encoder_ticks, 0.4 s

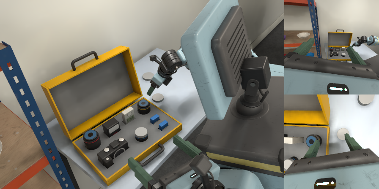R joints 102 58 -84 117 -114 81 63, 511 -282 120, 46 -3 -88, -7 -100 0, 82. L joints 74 80 44 143 115 -90 -140, 177 300 488, 91 -40 -9, -41 -90 -17, 110. Torso joints 490. Base. Camera -10 612 961, 42 -63 -65, -87 -49 -8
3206,2713,1094,3375,752,2971,2770,82,2893,2962,2546,3679,3360,1022,455,110,490,0,0,2048

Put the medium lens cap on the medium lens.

3141,2747,1078,3299,738,2908,2708,82,2894,2962,2546,3678,3361,1021,455,110,489,0,0,2048
